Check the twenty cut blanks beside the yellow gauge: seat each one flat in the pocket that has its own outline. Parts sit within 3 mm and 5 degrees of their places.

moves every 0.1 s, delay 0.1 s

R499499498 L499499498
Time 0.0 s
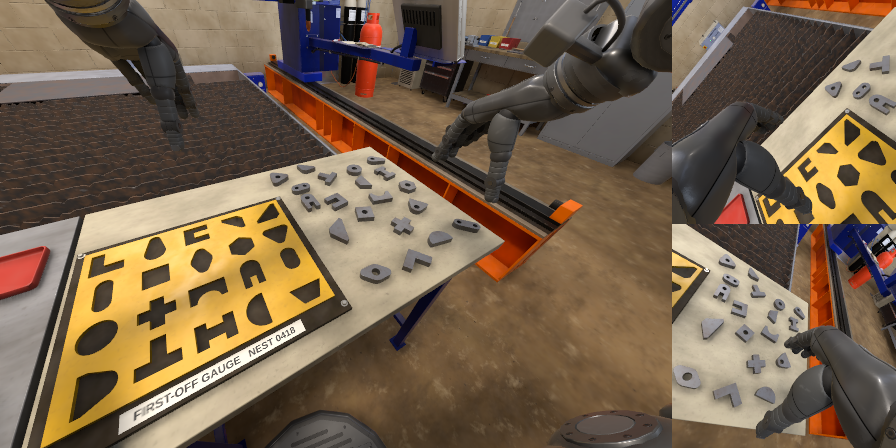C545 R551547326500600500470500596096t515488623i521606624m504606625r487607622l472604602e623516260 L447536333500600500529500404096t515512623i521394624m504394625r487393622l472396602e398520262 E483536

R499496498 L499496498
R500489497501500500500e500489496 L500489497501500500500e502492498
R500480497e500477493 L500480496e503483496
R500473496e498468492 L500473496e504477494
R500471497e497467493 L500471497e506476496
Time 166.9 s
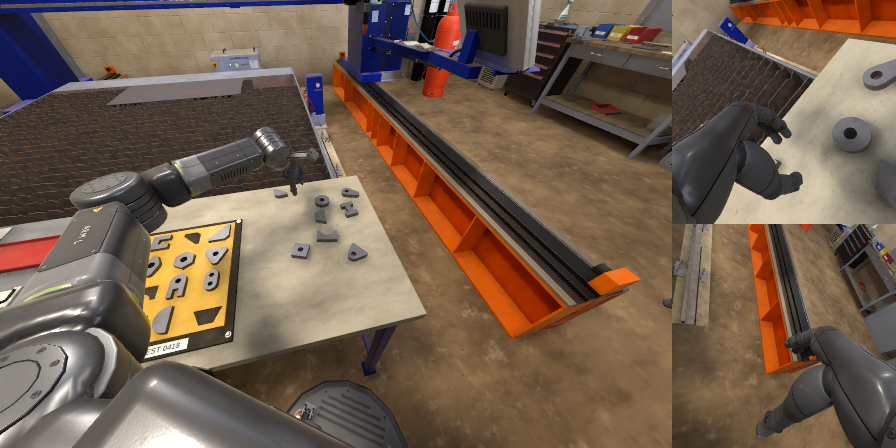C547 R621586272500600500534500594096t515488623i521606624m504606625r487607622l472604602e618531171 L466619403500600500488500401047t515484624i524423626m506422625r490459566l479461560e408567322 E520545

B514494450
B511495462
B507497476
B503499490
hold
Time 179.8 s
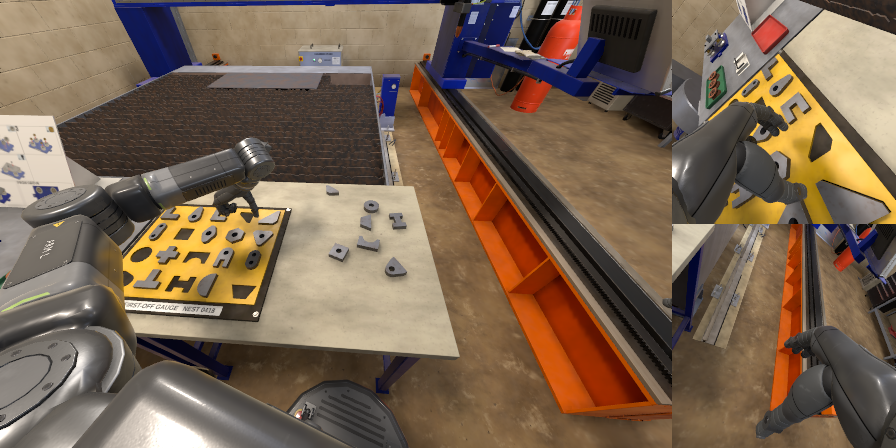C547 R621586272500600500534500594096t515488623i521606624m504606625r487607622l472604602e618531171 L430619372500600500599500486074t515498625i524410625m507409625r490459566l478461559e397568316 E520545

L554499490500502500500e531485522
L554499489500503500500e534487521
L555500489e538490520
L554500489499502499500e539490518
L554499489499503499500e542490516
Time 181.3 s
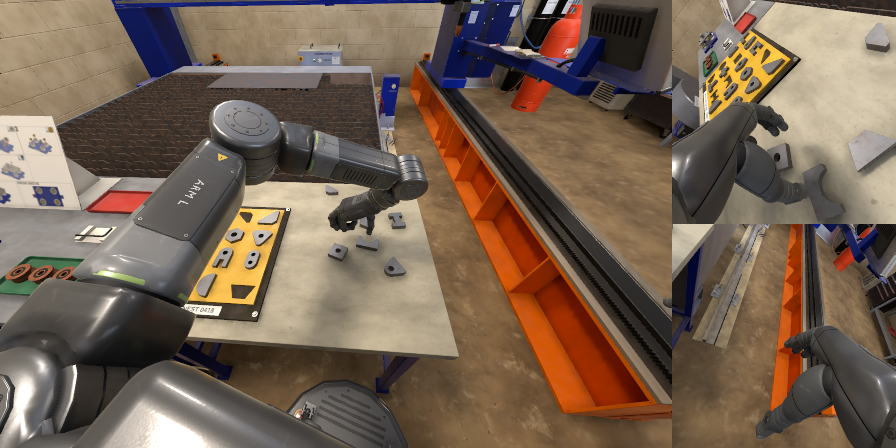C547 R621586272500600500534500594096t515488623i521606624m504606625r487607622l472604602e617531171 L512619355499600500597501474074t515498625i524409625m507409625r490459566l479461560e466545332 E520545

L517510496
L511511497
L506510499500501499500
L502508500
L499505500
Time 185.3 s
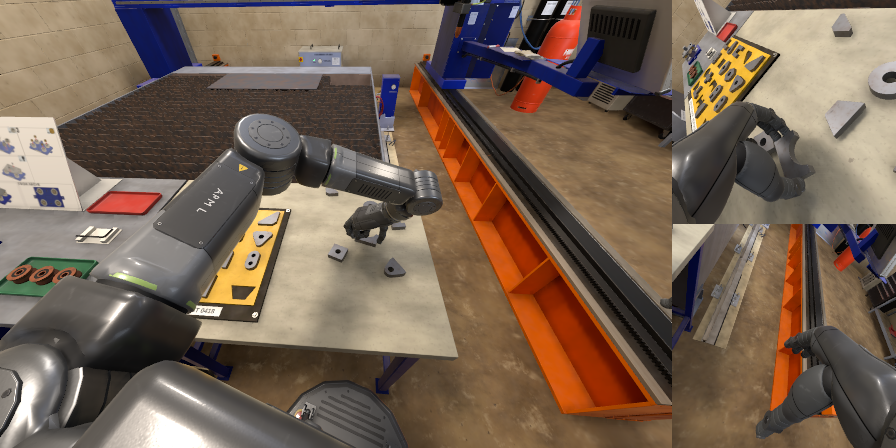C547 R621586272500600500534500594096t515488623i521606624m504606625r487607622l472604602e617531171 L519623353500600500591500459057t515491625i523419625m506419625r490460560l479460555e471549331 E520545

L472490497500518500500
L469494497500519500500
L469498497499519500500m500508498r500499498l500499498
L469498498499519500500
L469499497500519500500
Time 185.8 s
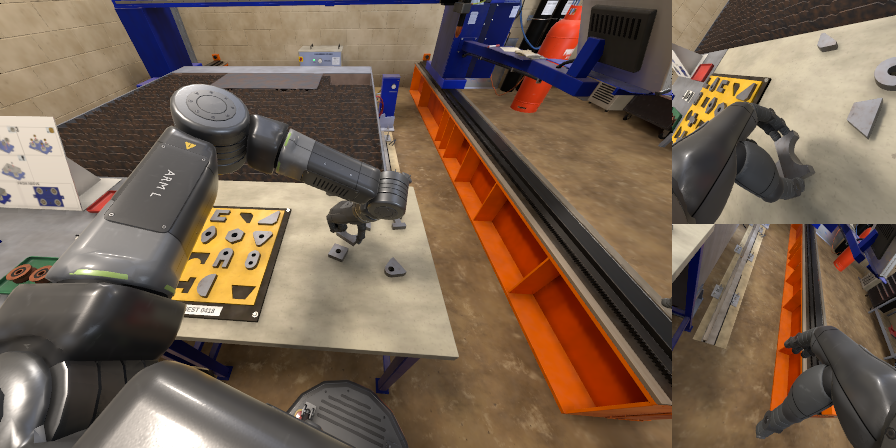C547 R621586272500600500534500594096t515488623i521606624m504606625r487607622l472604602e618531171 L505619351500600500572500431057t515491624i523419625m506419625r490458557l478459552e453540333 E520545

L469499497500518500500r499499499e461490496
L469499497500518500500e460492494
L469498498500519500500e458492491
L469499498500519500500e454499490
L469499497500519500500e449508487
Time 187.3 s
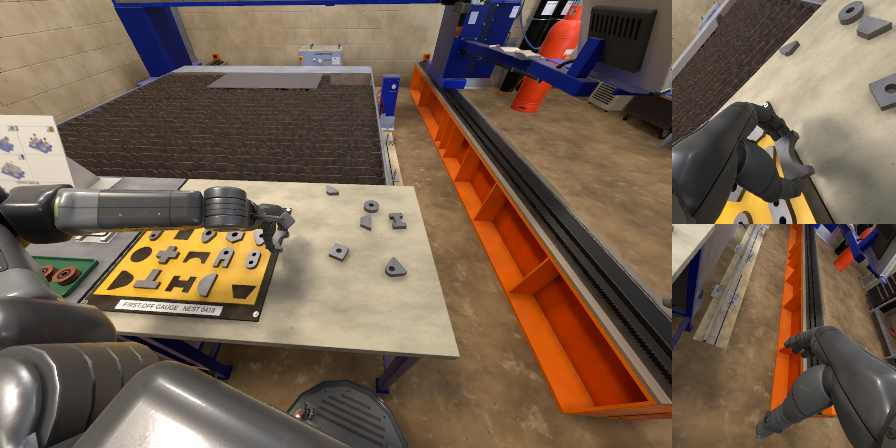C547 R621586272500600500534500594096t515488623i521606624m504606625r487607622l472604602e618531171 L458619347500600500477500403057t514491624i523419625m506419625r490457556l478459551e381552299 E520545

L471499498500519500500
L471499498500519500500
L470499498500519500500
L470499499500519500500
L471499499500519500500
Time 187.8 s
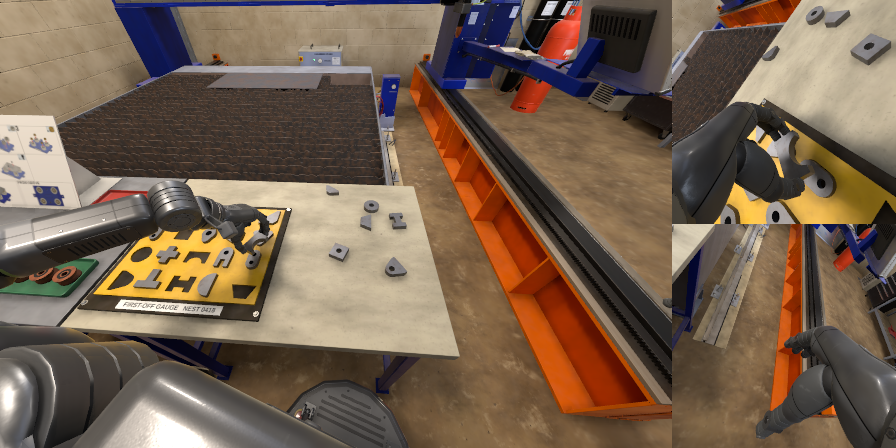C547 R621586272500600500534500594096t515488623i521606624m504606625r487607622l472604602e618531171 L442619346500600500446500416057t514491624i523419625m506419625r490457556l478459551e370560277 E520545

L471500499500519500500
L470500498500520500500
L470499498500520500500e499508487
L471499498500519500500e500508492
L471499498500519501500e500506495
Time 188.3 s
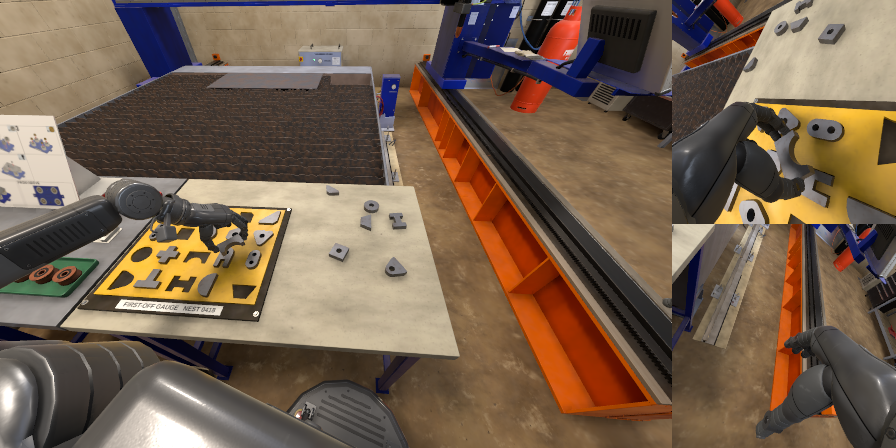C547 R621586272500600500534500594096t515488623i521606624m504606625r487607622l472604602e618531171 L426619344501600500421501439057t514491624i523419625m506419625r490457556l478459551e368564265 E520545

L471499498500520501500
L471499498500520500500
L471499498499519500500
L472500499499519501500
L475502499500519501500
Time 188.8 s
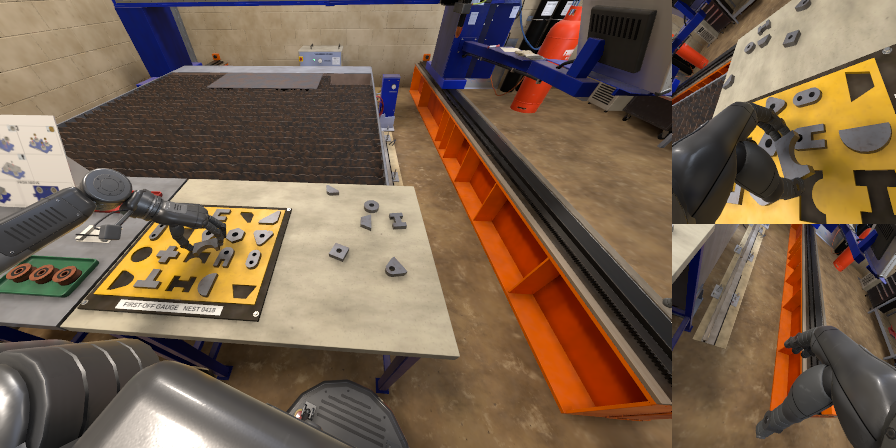C547 R621585272500600500534500594096t515488623i521606624m504606625r487607622l472604602e619531171 L411619343501600500405501469057t514491624i523419625m506419625r490457556l478459551e368566265 E520545

L479505499500519501500
L484507499500518500500
L489509500500515500500
L492510500500512501500
L495510500500509501500
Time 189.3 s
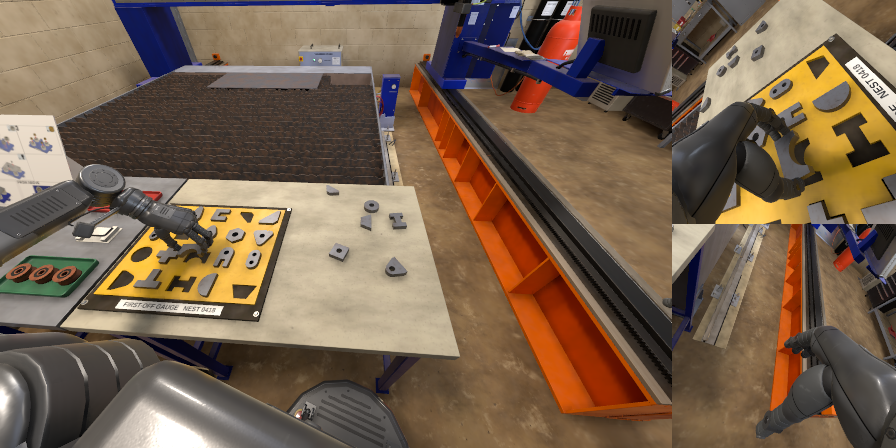C547 R621585272500600500534500594096t515488623i521606624m504606625r487607622l472604602e619531171 L402623342501600500400501500057t514491624i523419625m506419625r490457556l478459551e369563271 E520545

L498509500499506501500
L500507500
L501503501
hold
hold
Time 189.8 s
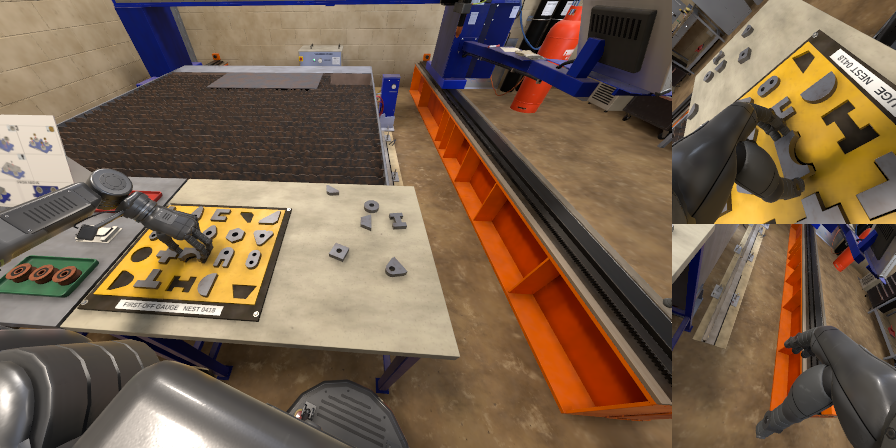C547 R621585272500600500534500594096t515488623i521606624m504606625r487607622l472604602e618531171 L400627342500600500400500507057t514491624i523419625m506419625r490457556l478459551e370562274 E520545

hold
hold
L502499501
L503499501
L503499501
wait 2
L502499501
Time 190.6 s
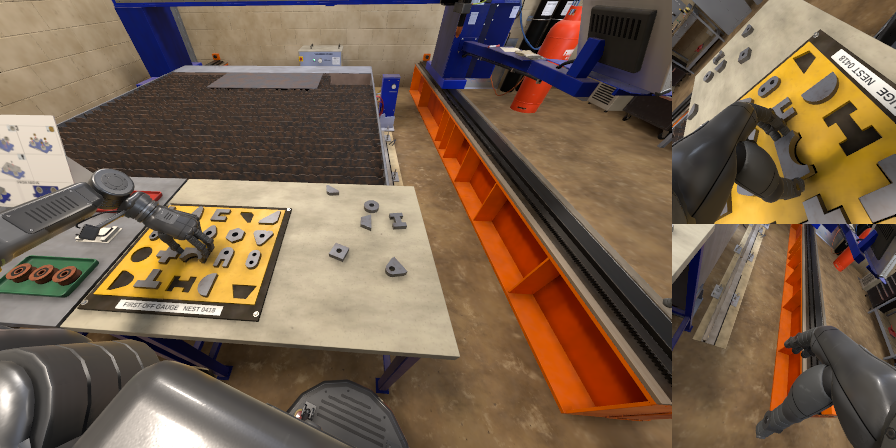C547 R621585272500600500534500594096t515488623i521606624m504606625r487607622l472604602e618531171 L401627342500600500400500507057t514491624i523419625m506419625r490457556l478459551e370562274 E520545

L503500501
L503501501
L501502501
L501502500
L501502500
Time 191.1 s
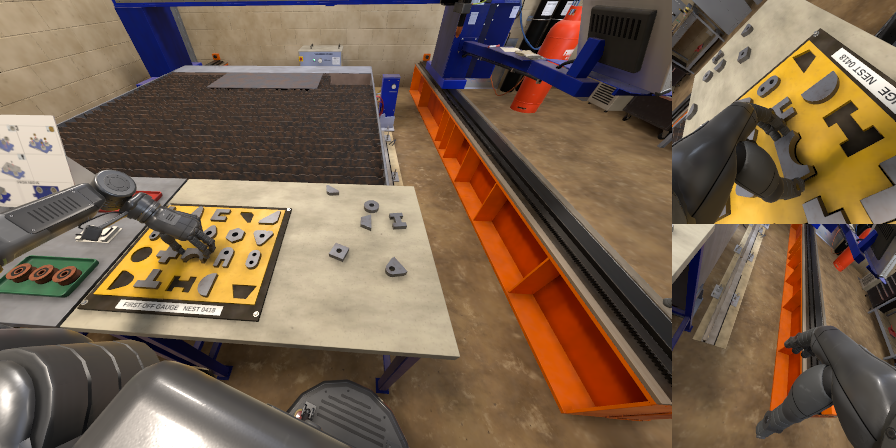C547 R621585272500600500534500594096t515488623i521606624m504606625r487607622l472604602e618531171 L401628342500600500400500507057t514491624i523419625m506419625r490457556l478459551e370561275 E520545

hold
L500500501
L501500501
hold
hold
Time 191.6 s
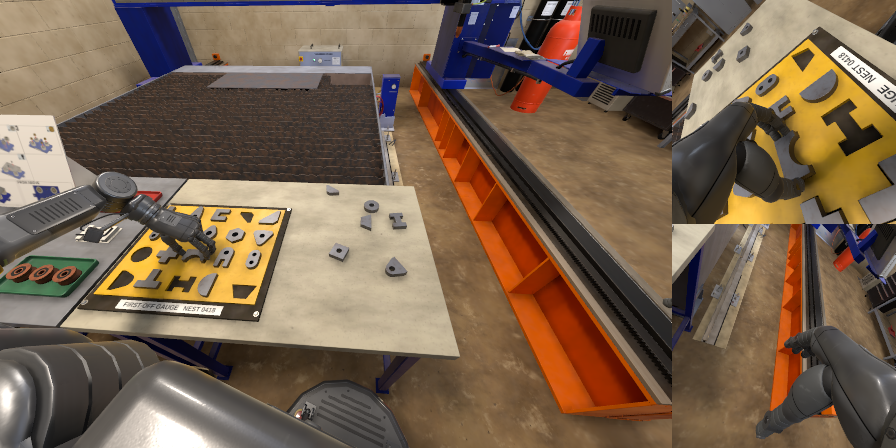C547 R621585272500600500534500594096t515488623i521606624m504606625r487607622l472604602e618531171 L401629342500600500400500507057t514491624i523419625m506419625r490457556l478459551e370561275 E520545

hold
Lt500492500i500505500m500504499
L501499501500499500500t500499500i500501500m500501500
Lt500501500i500499500m500499500
L501498501t500501500i500498500m500498500
L501493501t500501500i500497500m500497500
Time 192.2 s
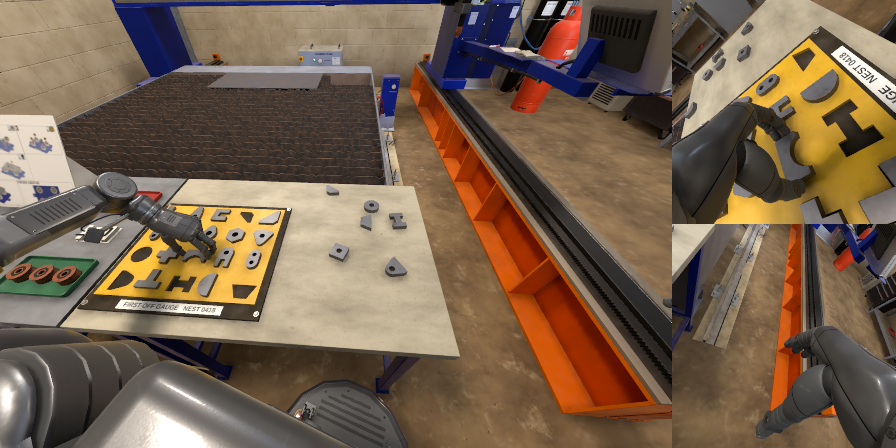C547 R621585272500600500534500594096t515488623i521606624m504606625r487607622l472604602e618531171 L402629342500600500400500506060t514493624i524418625m506418625r490457556l478459551e370561275 E520545

L501488501t500502500i500497500m500497500
L505482501500497500500t500504500i500493500m500494500r500500503l500501501
L511479502500493500500t500503500r500501504l501502505
L522482505500489500500m500496500r500502507l500501504
L533489509500486500500t501500500i500499500l500501503
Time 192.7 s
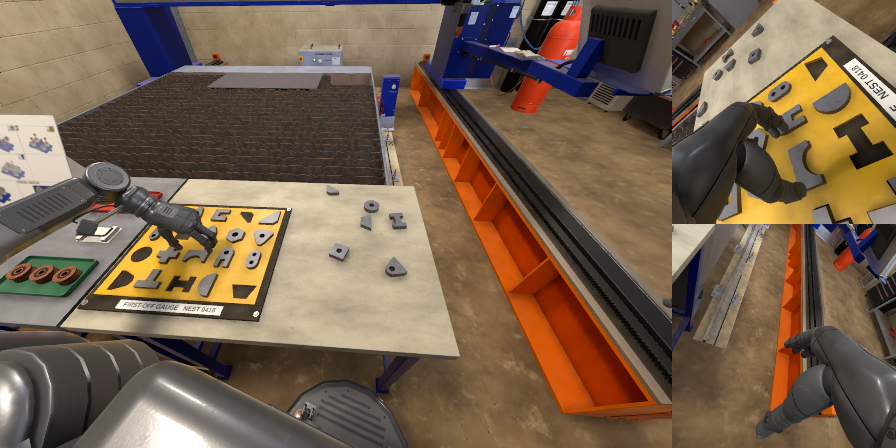C547 R621585272500600500534500594096t515488623i521606624m504606625r487607622l472604602e618531171 L405621343500600500400500499071t514496624i524410626m506411625r490458559l479460554e369562272 E520545

L543495511500485500500r500499503l500500502
L550498513500485500500r500500502
L554499513500484500500r500500502l501500502
L554499513501484500500
L554499513501484499500l500500502
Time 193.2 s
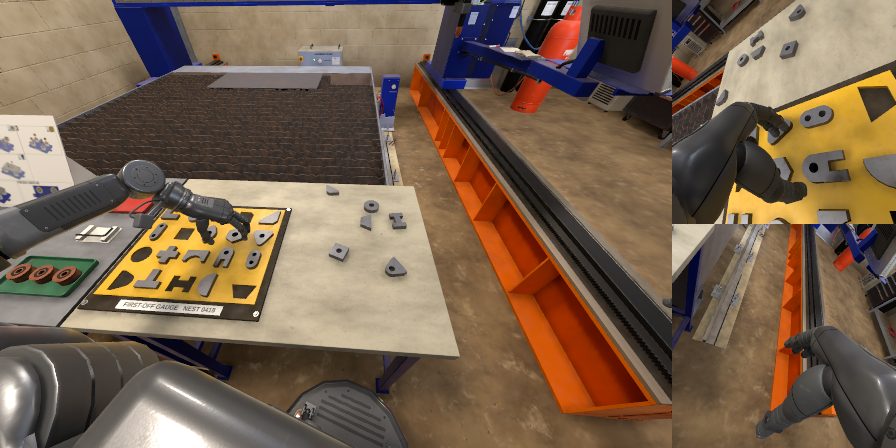C547 R621586272500600500534500594096t515488623i521606624m504606625r487607622l472604602e618531171 L428619348499600499404499472071t515496624i524410626m506410625r490459565l478461557e370560276 E520545

L554499513500484499500r500501501l500500502
L554500513500484500500
L554500514501485500500e517488537
L554500514501485500500e522485540
L553500513501484500500e527484542
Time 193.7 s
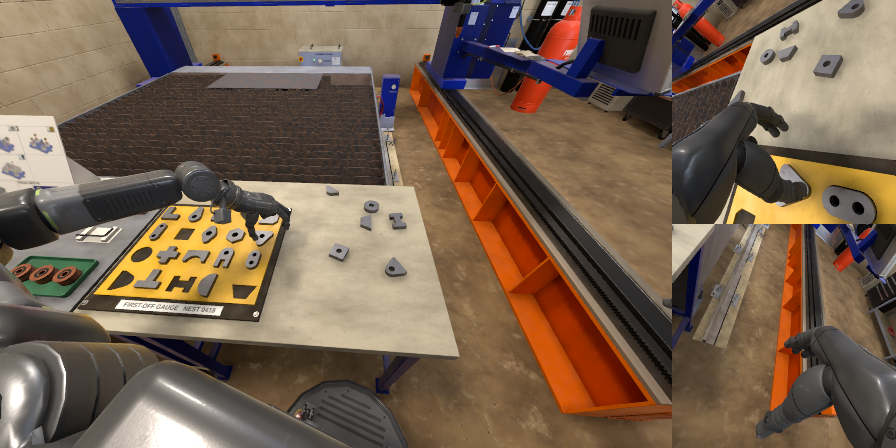C547 R621586272500600500534500594096t515488623i521606624m504606625r487607622l472604602e618531171 L456619355500600500415500447071t515496624i524410626m506410625r490460566l478461560e377556292 E520545

L554500513500484500500e534484543
L553500514500484500500e538485543
L553500514501484500500
L552499513501484500500
L553499513500484499500
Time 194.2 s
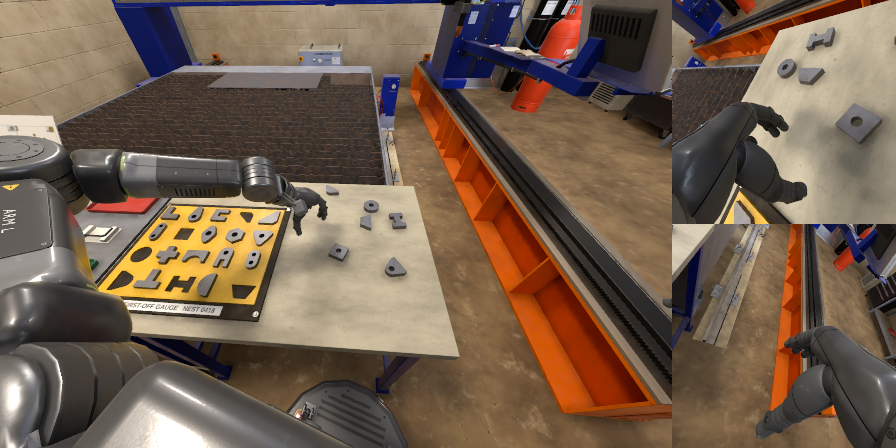C547 R621586272500600500534500594096t515488623i521606624m504606625r487607622l472604602e618531171 L483619361499600500434500425071t515496624i524410626m506410625r490460566l478461560e394547314 E520545

L553499513500484499500
L553500513501484500500e558499529
L553500512501484500500e559499524
L552499512500484500500e561499519
L553499513500484500500
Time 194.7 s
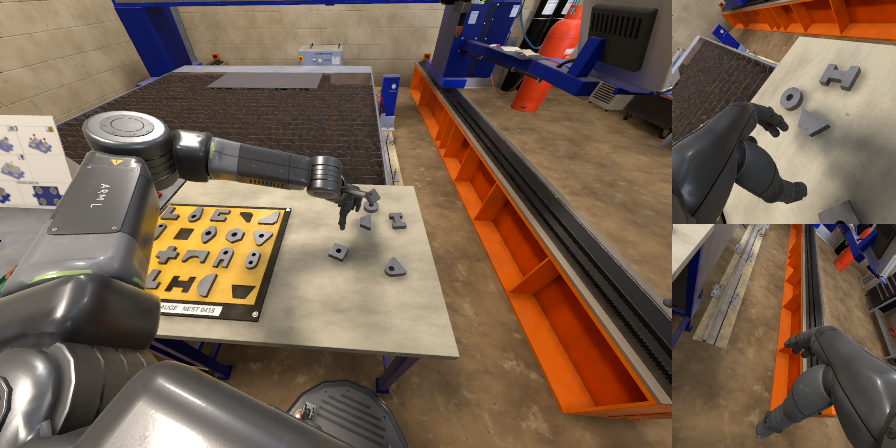C547 R621586272500600500534500594096t515488623i521606624m504606625r487607622l472604602e618531171 L511619368500600500458500409071t515496624i524410626m506410625r490460566l478461560e422547330 E520545

L552500512501484500500
L551499512501484500500
L546499511501485500500e559505499
L540500510501485500500e555505495
L531503508501485499500e546507493
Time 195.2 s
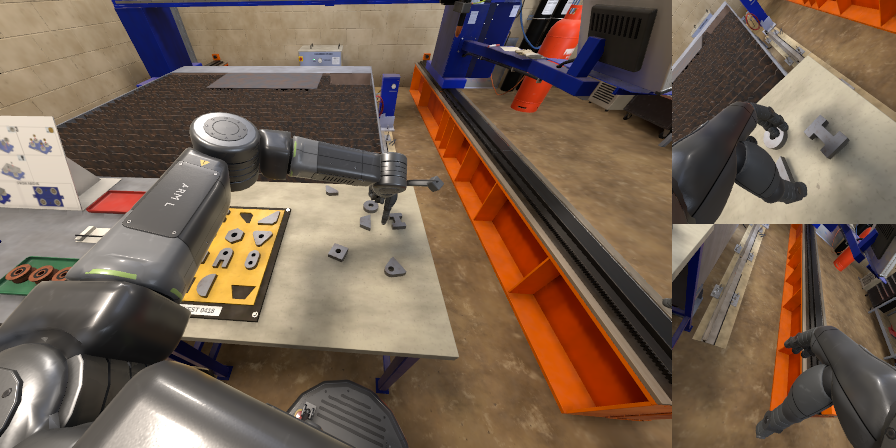C547 R621586272500600500534500594096t515488623i521606624m504606625r487607622l472604602e617531171 L537619374499600500485500401071t515496624i524410626m506410625r490460566l478461560e455549334 E520545

L524506506500487499500
L516509504500489500500
L510510502501491500500
L505510501501494500500
L502508501
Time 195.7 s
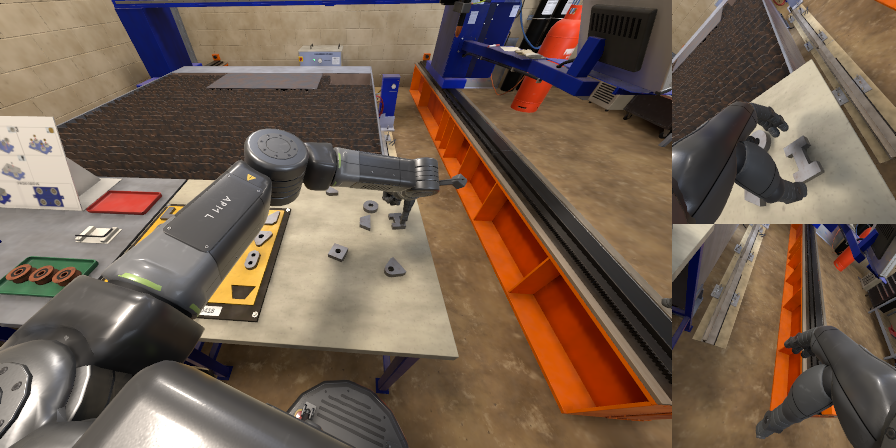C547 R621586272500600500534500594096t515488623i521606624m504606625r487607622l472604602e617531171 L547624376500600500506500400071t515496624i524410626m506410625r490460566l478461560e474554330 E520545

L500505500
hold
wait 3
L498499500
L497499499
hold
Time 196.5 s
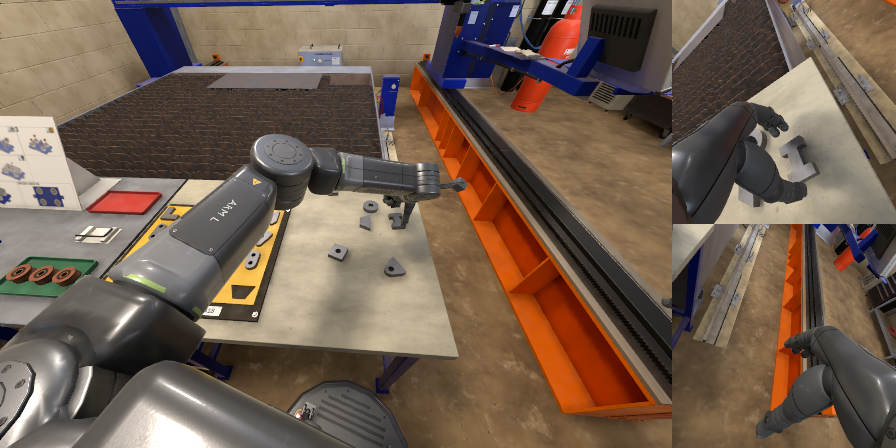C547 R621586272500600500534500594096t515488623i521606624m504606625r487607622l472604602e617531171 L548626376500600500507500400071t515496624i524410626m506410625r490460566l478461560e475556329 E520545

hold
hold
L499506500
L498513500
L498515500
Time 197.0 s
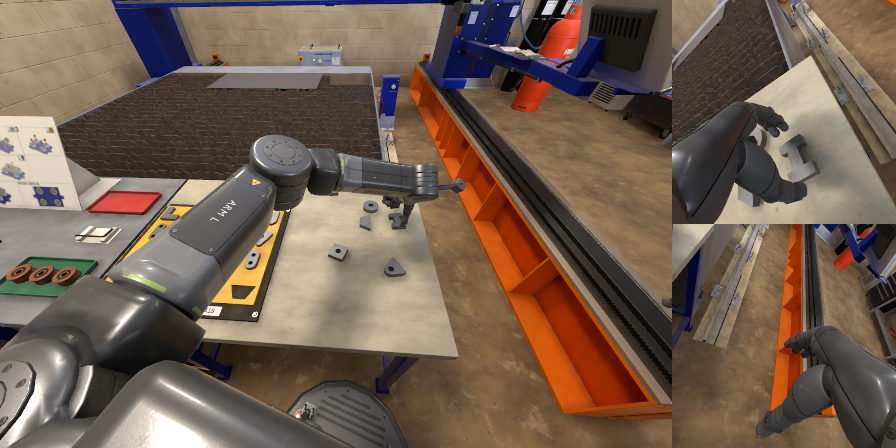C547 R621586272500600500534500594096t515488623i521606624m504606625r487607622l472604602e617531171 L547627376500600500507500400071t515496624i524410626m506410625r490460566l478461560e475557330 E520545

L499510500
hold
L499501499
hold
hold
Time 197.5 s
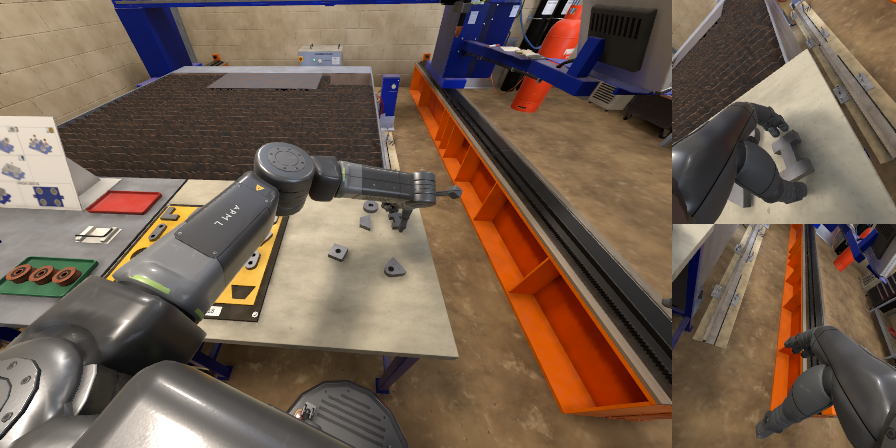C547 R621586272500600500534500594096t515488623i521606624m504606625r487607622l472604602e617531171 L547631376500600500507500400071t515496624i524410626m506410625r490460566l478461560e476560329 E520545

hold
Lt500495500i500504500m500505500
hold
Li500504500m500505500
Lt500496500i500504500m500505500
Lt500496500i500504500m500505500
Lt500496500i500505500m500505500
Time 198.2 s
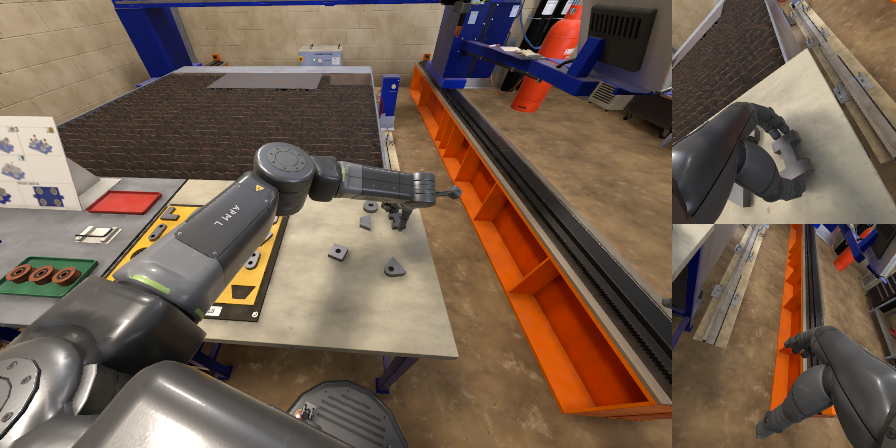C547 R621586272500600500534500594096t515488623i521606624m504606625r487607622l472604602e617531171 L547631376500600500507500400061t515491624i524415626m506416625r490460566l478461560e476560329 E520545

Lt500501500i500505500m500499500
Lt500499500i500500499m500501500
Lt500492500i500502500m500503500r500500499l501500499
Lt500485499i499504500m500507499r500500497l501500497
Lt501483498i499507500m500508498
Lr500500497
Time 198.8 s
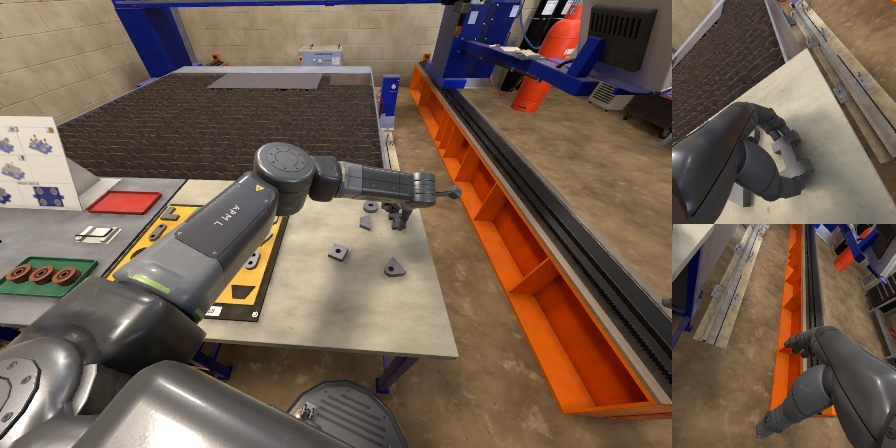C547 R621586272500600500534500594096t515488623i521606624m504606625r487607622l472604602e617531171 L547631376500600500507500400056t515489625i524418626m506418626r490460564l479461558e476560329 E520545

L499496500t501484498i500509499m500510498r500500497l501500498
L499491500l501500498
L497484499500501500500r500500497l500500498
L492478498500505500500r500500497l500500498e488484505
L483475495500510500500e473478508
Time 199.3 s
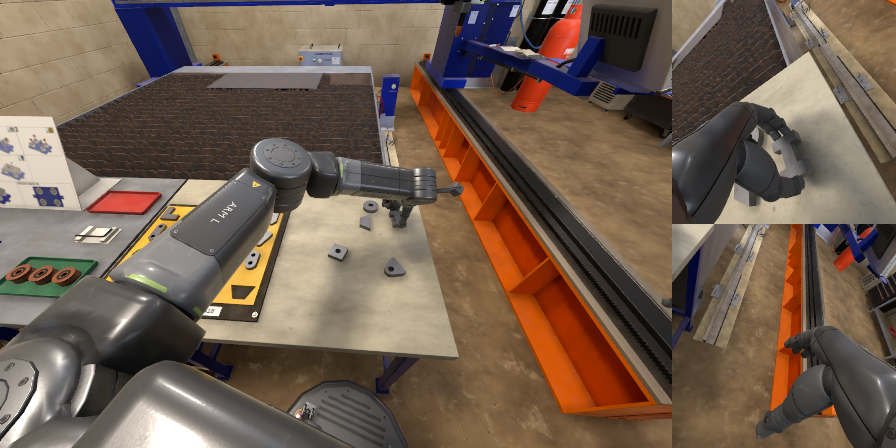C547 R621586272500600500534500594096t515488623i521606624m504606625r487607622l472604602e617531171 L547628376500600500505500400055t515489624i524419625m507419625r490460560l479460555e474558330 E520545

L471476490500513499500t501483498m499509498r500499498l500499498
L460482485500515499500
L451489482500516500500
L446495480499516500500r500499499l500499499e436489501
L445497479499515500500e435490495
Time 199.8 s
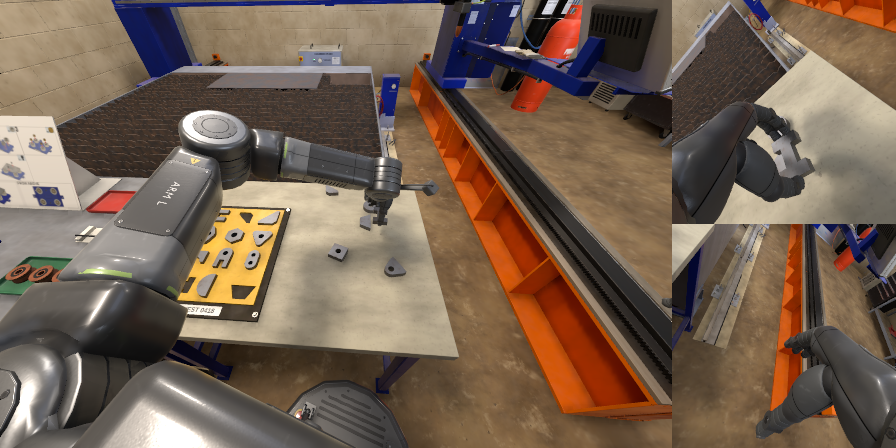C547 R621586272500600500534500594096t515488623i521606624m504606625r487607622l472604602e618531171 L529619369500600501480501402055t515489624i524419625m506419625r490460558l478459552e451548334 E520545

L445499479499516500500e436494490
L446498480500516500500r500499499l500499499e437496485
L445501479499516501500e437500480
L446498480499515500500e438501474
L446498481499515500500r499499499e438501466
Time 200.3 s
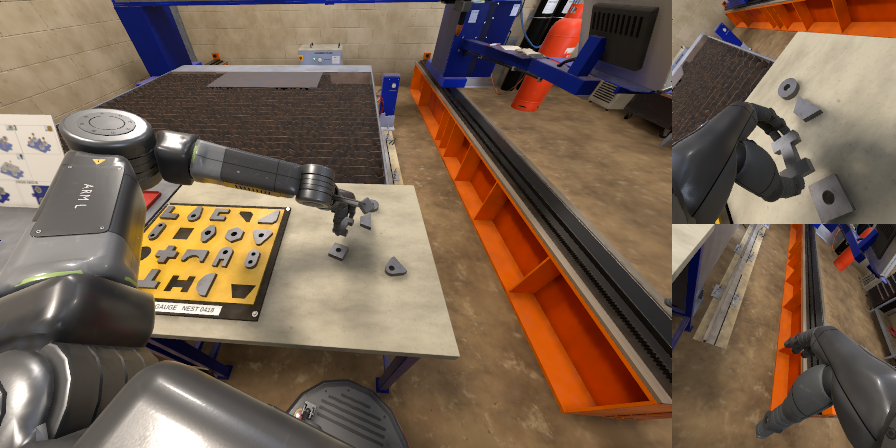C547 R621585272500600500534500594096t515488623i521606624m504606625r487607622l472604602e618531171 L501618358500600500454500411055t515489624i524419625m506419625r490458556l478458551e418545328 E520545

L445499480499516500500e440505461
L446500480499516500500e443508455
L446499481500516500500
L446499480500516500500
L447499481499515500500
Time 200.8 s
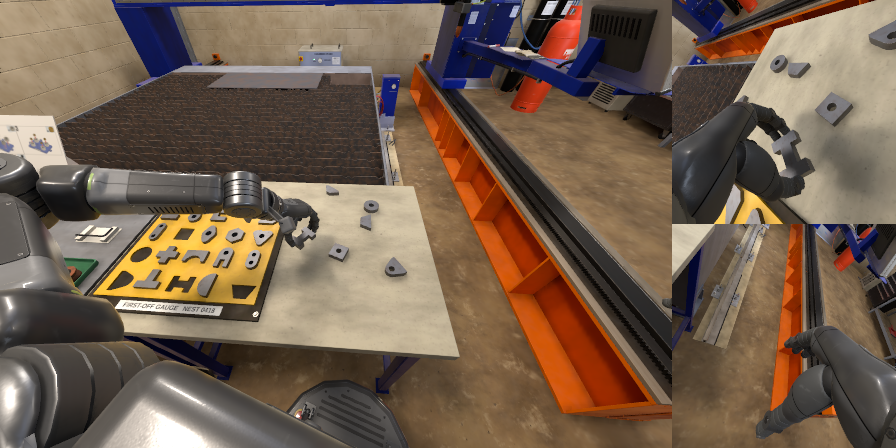C547 R621586272500600500534500594096t515488623i521606624m504606625r487607622l472604602e618531171 L473619348500600501431501428055t515489624i524419625m506419625r490458556l478458551e387549307 E520545

L447499481499515500500
L446499481499516501500
L446499481500516501500
L447499481500516500500
L447500481499516500500
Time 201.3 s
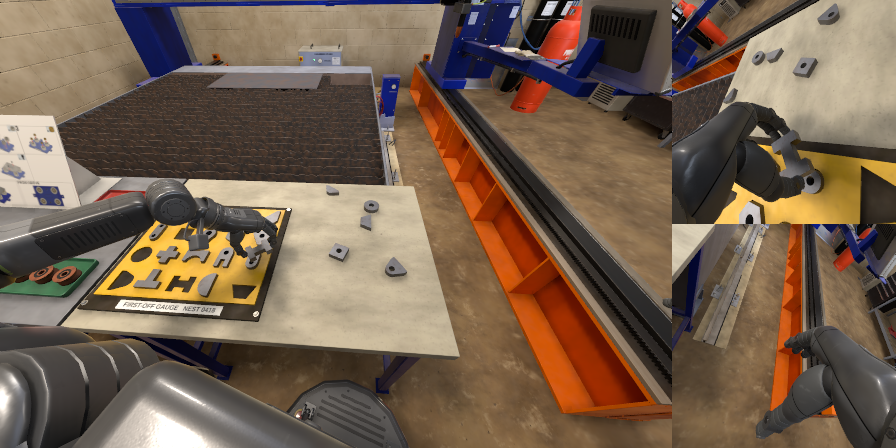C547 R621586272500600500534500594096t515488623i521606624m504606625r487607622l472604602e618531171 L445619338500600501414501450055t516489624i524419625m506419625r490458556l478458551e370561276 E520545

L446500481499516501500
L446499481499516501500
L446499481499516501500
L449500482499516501500e501508478
L454502484498517501500e501507487
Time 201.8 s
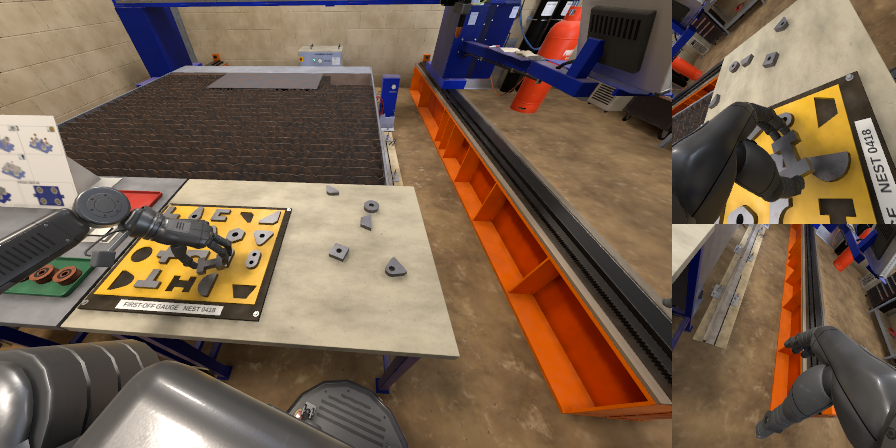C547 R621586272500600500534500594096t515488623i521606624m504606625r487607622l472604602e619531171 L418619328501600501403501476055t516489624i524419625m506419625r490458556l478458551e368569254 E520545

L461504487498516501500
L469507490499515501500
L478509493499513501500
L485510495499511501500
L491510498499508501500
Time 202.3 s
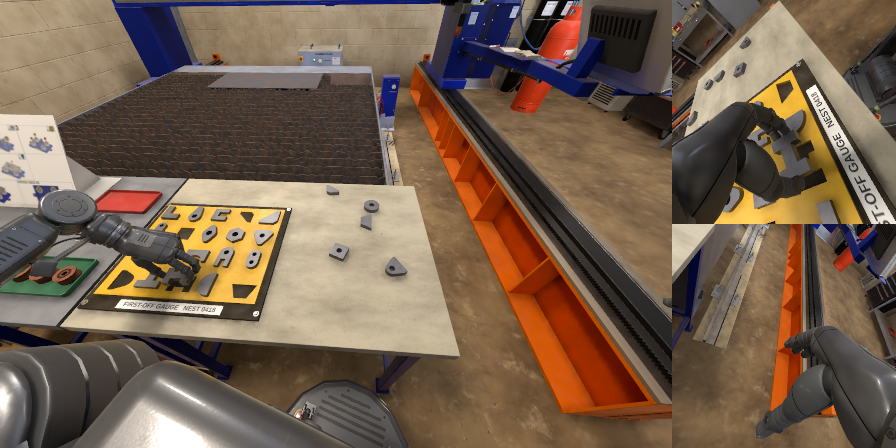C547 R622585272500600500534500594096t515488623i521606624m504606625r487607622l472604602e619531171 L401623321501600501400501501055t516489624i524419625m506419625r490458556l478458551e368570250 E520545

L496509499
L499506500
L500502500
L500499501500501500500
hold
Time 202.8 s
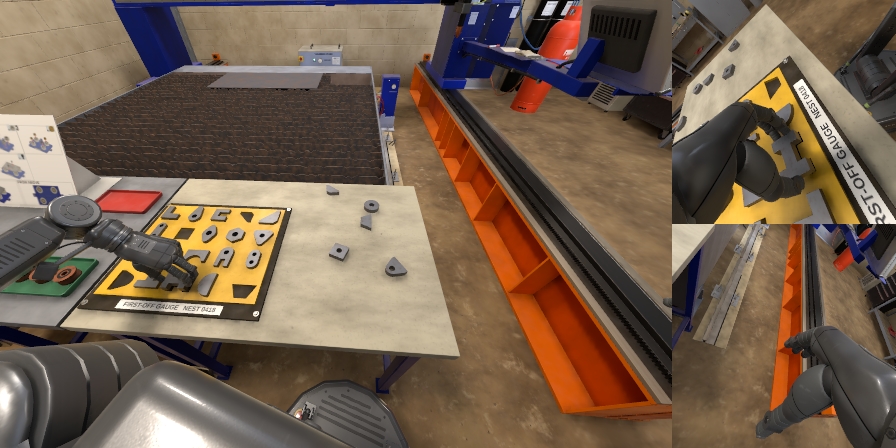C547 R621585272500600500534500594096t515488623i521606624m504606625r487607622l472604602e619531171 L399626321500600500400500507055t516489624i524419625m506419625r490458556l478458551e368570251 E520545

hold
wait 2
L502499501
L503499501
L503499501
hold
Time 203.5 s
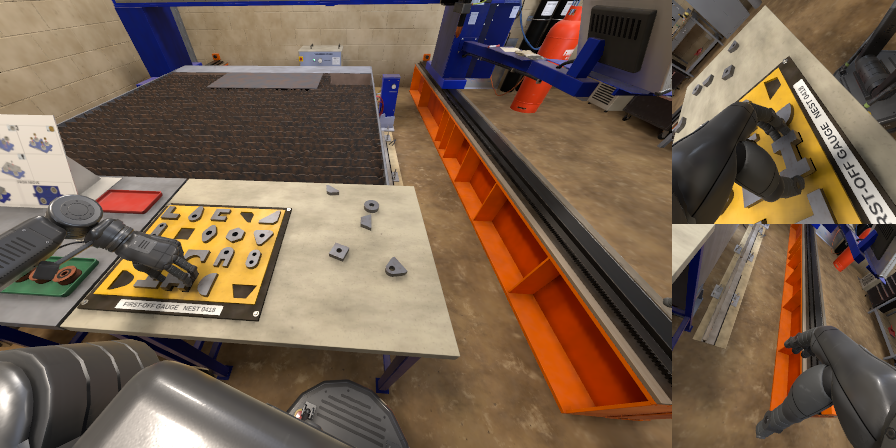C547 R621585272500600500534500594096t515488623i521606624m504606625r487607622l472604602e619531171 L399626321500600500400500507055t516489624i524419625m506419625r490458556l478458551e368570252 E520545

hold
L501499501
L501500501
L501501501
L501501501
L501501501
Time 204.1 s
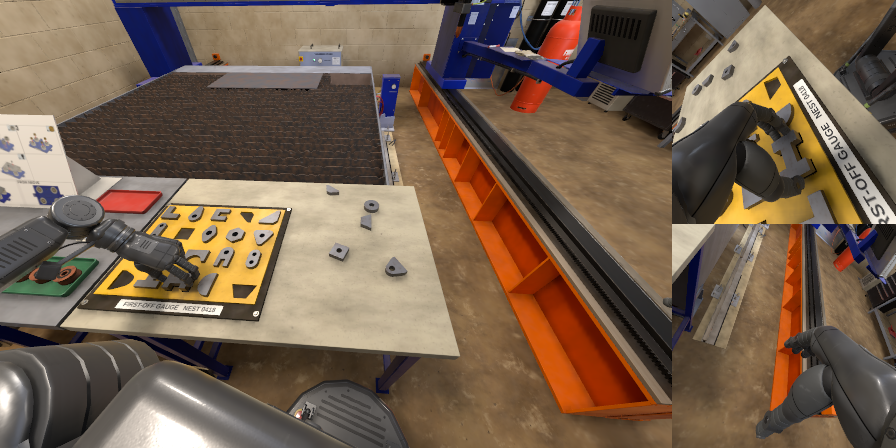C547 R621585272500600500534500594096t515488623i521606624m504606625r487607622l472604602e619531171 L400627321500600500400500507055t516489624i524419625m506419625r490458556l478458551e368570252 E520545

L501502501
L501502501t500483498i499508499m501508498r500499500
L501501500
L501500500
hold
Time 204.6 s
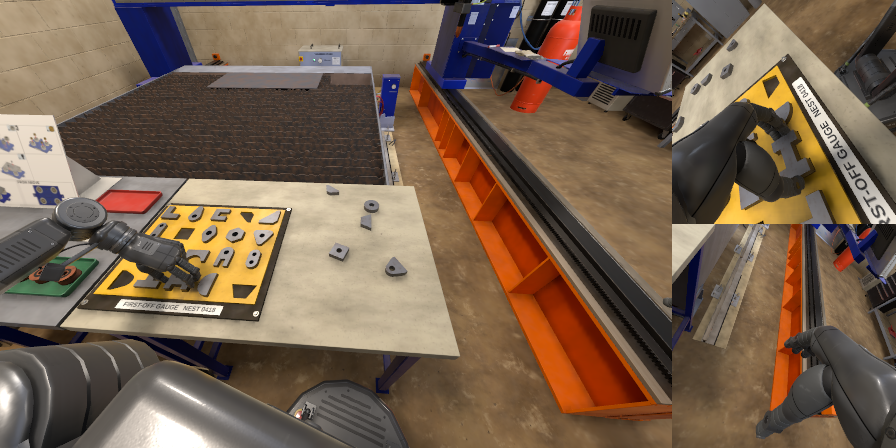C547 R621585272500600500534500594096t515488623i521606624m504606625r487607622l472604602e619531171 L400628321500600500400500507055t515489624i524419625m507419625r490457556l478458551e368570252 E520545

hold
L501499501t500487499i499506500m500506499
Lt500496500i500502500m500502500
Lt500501500i500499500m500499500
L501497501t500501500i500499500m500499500
L501493501t500501500i500498500m500498500
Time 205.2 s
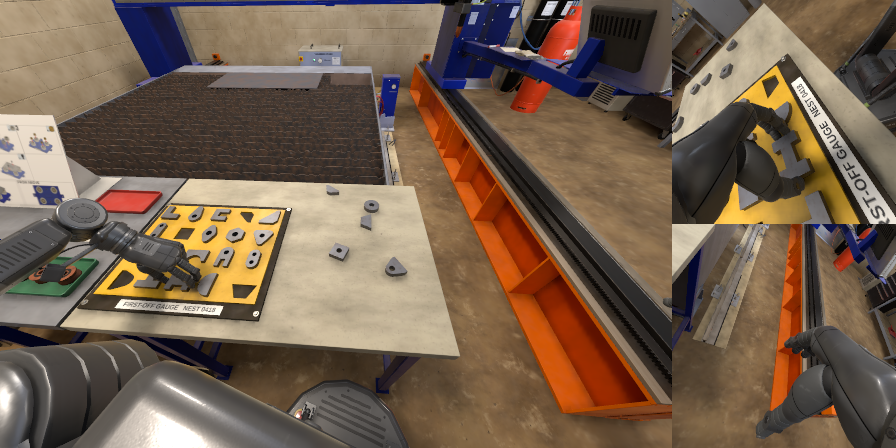C547 R621585272500600500534500594096t515488623i521606624m504606625r487607622l472604602e619531171 L400629321500600500400500507057t515490624i524418625m507418625r490457556l478458551e368570252 E520545

L501489501t500502500i500497500m500498500
L505483501500497500500t500504500i500496500m500496500r500501501l500500501e501504497
L511478503500493500500t500503500r500502503l501502503
L521481506500489500500i500498500r500501503l501502506
L532488508499487500500m499499500r500501506l500501503
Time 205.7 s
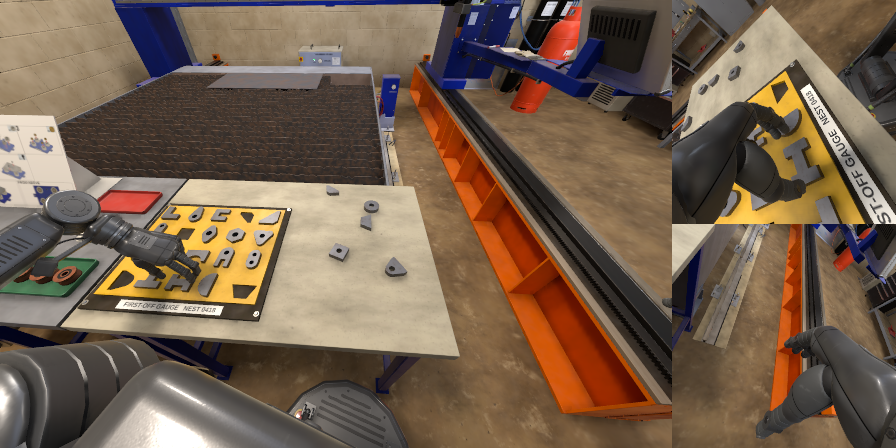C547 R622586272500600500534500594096t515488623i521606624m504606625r487607622l472604602e619531172 L402622322500600501400500503065t515494624i524414625m507414625r490458557l478458552e368571251 E520545

L543494511499485500500l501502503
L549497513500485500500r500500503l501502503
L552499513500485500500r500500502e500497516
L553500513500485500500r500500502
L553499514501485500500r500500502l500500501
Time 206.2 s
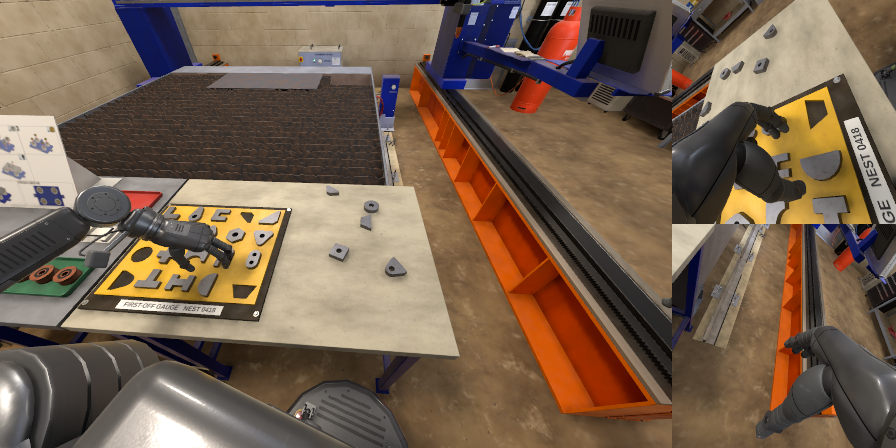C547 R621586272500600500534500594096t515488623i521606624m504606625r487607622l472604602e619531172 L423619327500600499403500478066t515494624i524413625m506413625r490459563l479462558e367568256 E520545

L552500514501485500500r500500502l500499501
L552500514501485499500
L552500513500486499500r500501501
L554499513500486500500
L553500514501485500500
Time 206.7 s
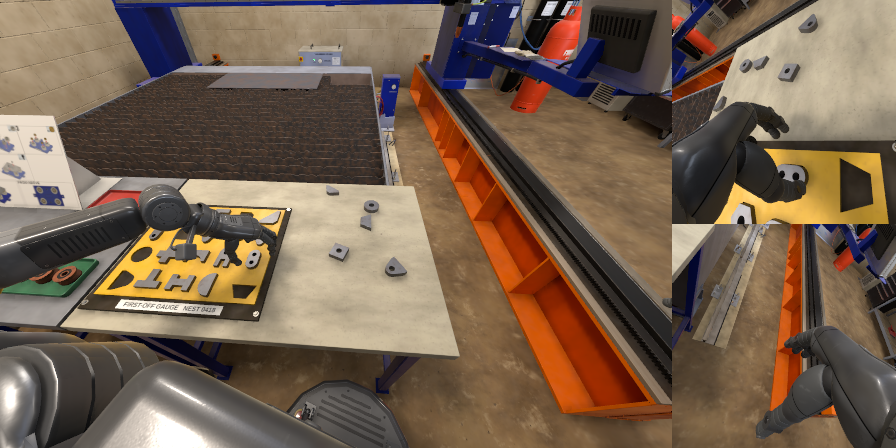C547 R621586272500600500534500594096t515488623i521606624m504606625r487607622l472604602e618531171 L450619334500600499412500453066t515494624i524413625m506413625r490459566l479461559e370561275 E520545

L552500514501485500500
L553500514501485499500e535481560
L553499514501485500500e543480560
L551500514500485500500
L547500513500484500500
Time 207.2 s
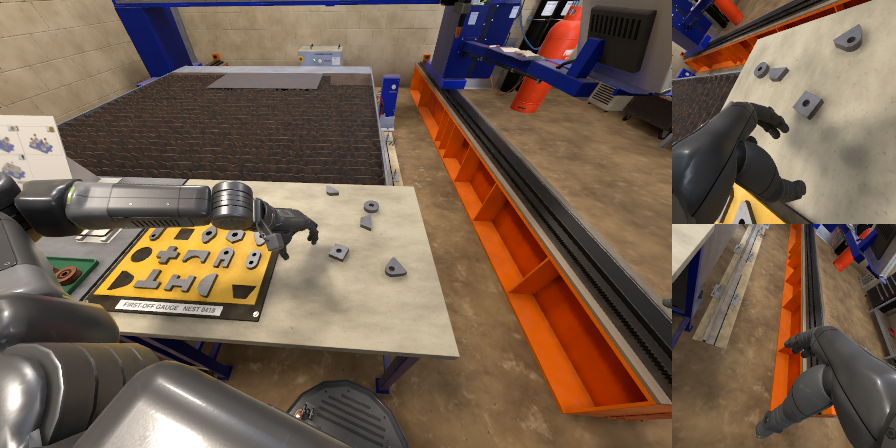C547 R621586272500600500534500594096t515488623i521606624m504606625r487607622l472604602e618531171 L477619340500600500427500431066t515494624i524413625m506413625r490460566l479461559e386551305 E520545

L541500511500485499500
L532503509501486499500
L525507506501487500500
L517510504500489500500
L511511503500491500500e520504511
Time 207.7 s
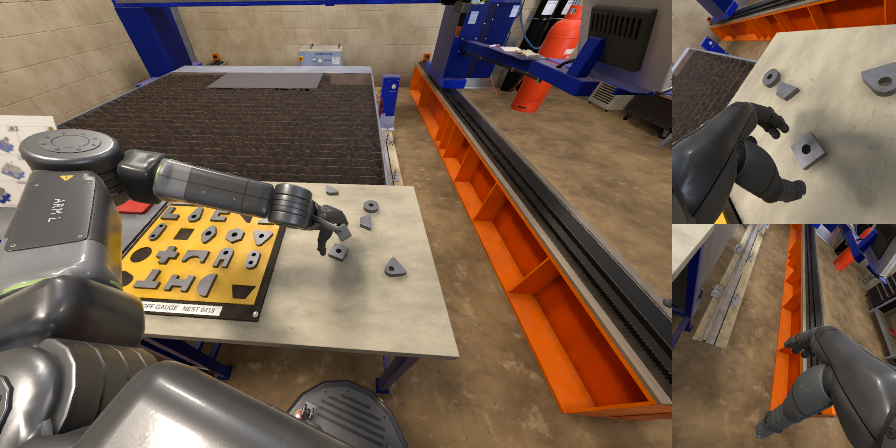C547 R621586272500600500534500594096t515488623i521606624m504606625r487607622l472604602e618531171 L497620345500600500447500415066t515494624i524413625m506413625r490460566l479461559e407550323 E520545

L505511503500494500500e514502507
L502509501e508502504
L500505501e501504501
hold
hold
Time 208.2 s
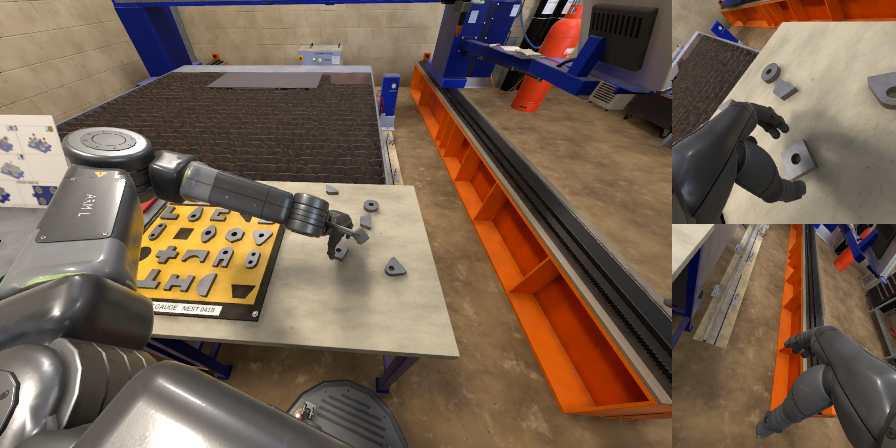C547 R621585272500600500534500594096t515488623i521606624m504606625r487607622l472604602e618531171 L500625346500600500455500411066t515494624i524413625m506413625r490460566l479461559e414551327 E520545

hold
L500500500
L500504500t500495500i500505500m500505500
L499511500500499499500
L499515500t500495500
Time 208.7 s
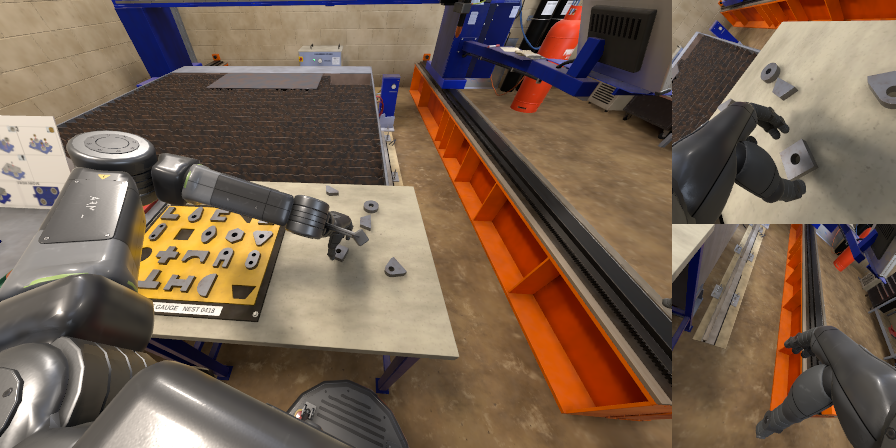C547 R621586272500600500534500594096t515488623i521606624m504606625r487607622l472604602e618531171 L500627346500600500455500411062t515492624i524415625m506415625r490460566l479461559e414552327 E520545

L499512500
L499507500t500492500i500504500m500504500r500500498l500500499
L499503501t500499500i500501500m500501500r500499500l501500500
Lr500500501
Lm500498500r500500501l500500501
